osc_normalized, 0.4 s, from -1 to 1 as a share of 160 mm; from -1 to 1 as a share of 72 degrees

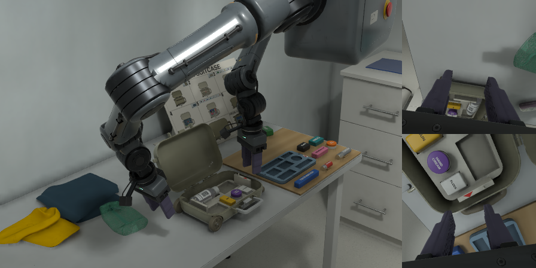R 276 -74 99, 0 -2 -100, 88 -48 1, 44. L 350 290 118, -6 -37 -93, 99 -17 0, 49. Base. Camera -423 1209 877, 52 -75 -41, -83 -56 -4

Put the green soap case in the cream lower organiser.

[0.114, -0.724, -0.014, -0.030, 0.014, -0.378, -0.01, 0.000, 0.000, 0.000, 0.000, 0.000, 0.000, -0.05, 0.000, 0.000, 0.000]
